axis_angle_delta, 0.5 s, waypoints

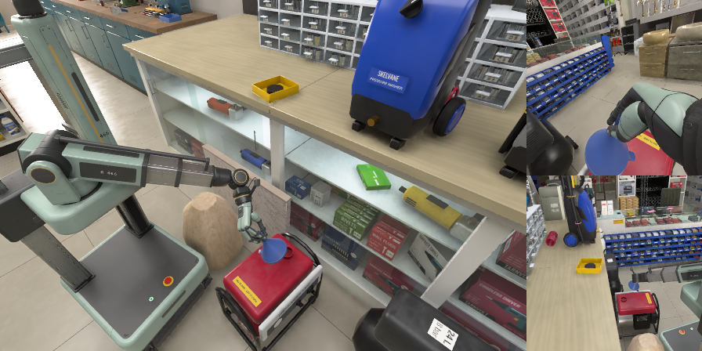R 596 294 621, 70 10 -70, 14 -99 0, 3, tips 14 36 124, 20 50 125, 3 58 126, -13 49 122. Camera 948 -162 1437, -44 60 -67, 83 56 -4

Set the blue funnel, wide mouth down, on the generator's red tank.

position: 0.0 -0.1 -8.9; rotation: 0.72 0.47 -0.51 0.1; gripper: 0.0; thumb: -0.3 0.9 -0.3; index: 0.0 -0.1 0.0; middle: 0.1 -0.9 -0.4; ring: 0.0 0.1 0.0
